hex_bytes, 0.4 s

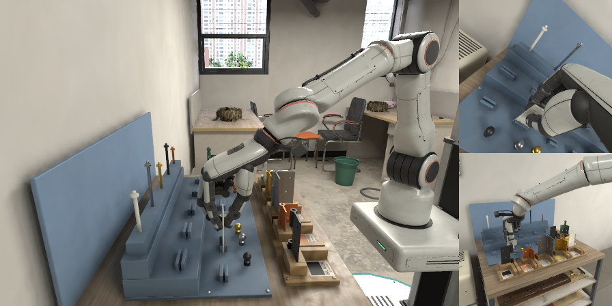R -15 324 549, -9 100 0, -100 -9 -4, 0, tips 21 55 177, 34 76 178, 9 76 178, -14 57 93, -30 56 84. Base. Camera 359, 0 29 96, 100 0 0

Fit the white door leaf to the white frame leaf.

7FC8087B2800800800FFF8198827C77EB7BF7DF7F57B47DC8018007C480680A7D4800800800
